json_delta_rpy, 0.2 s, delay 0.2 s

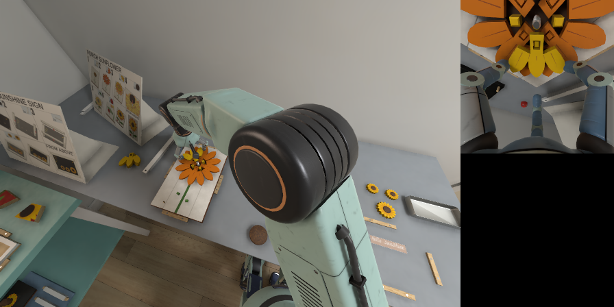R 372 518 49, 18 17 -97, -30 95 12, 86, tips 0 -57 147, 46 28 146, -37 21 146. Base. Camera 58 232 574, 53 18 -83, 32 -95 0

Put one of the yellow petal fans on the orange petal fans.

{"arm": {"grip": 0.70, "thumb": {"thumb_x": 0.0, "thumb_y": -4.0, "thumb_z": -0.1}, "index": {"index_x": 4.1, "index_y": 2.3, "index_z": 0.7}, "middle": {"middle_x": -7.0, "middle_y": 3.8, "middle_z": 0.5}}}
